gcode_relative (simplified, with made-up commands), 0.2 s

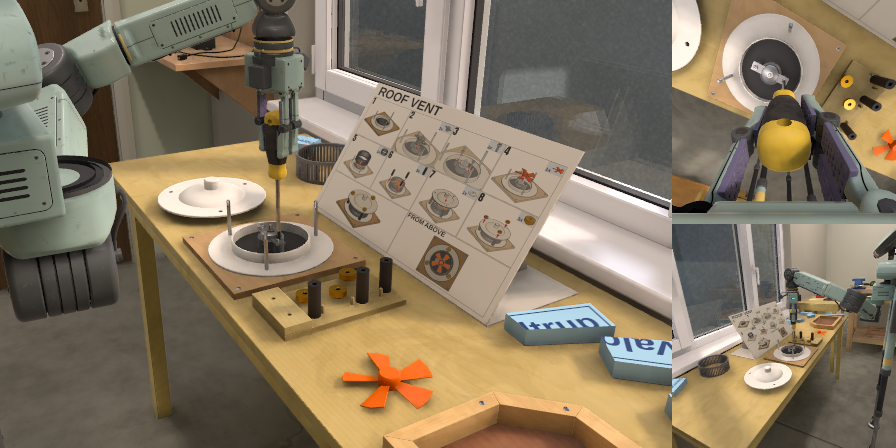R 626 272 225, 0 1 -100, 43 -90 0, 35. Base. Camera 135 -740 568, 47 78 -40, 86 -51 1

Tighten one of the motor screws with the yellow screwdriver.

G91 G1 X-0.2 Y0.7 Z-0.1 A0.0 B0.0 C-23.8 S26.0
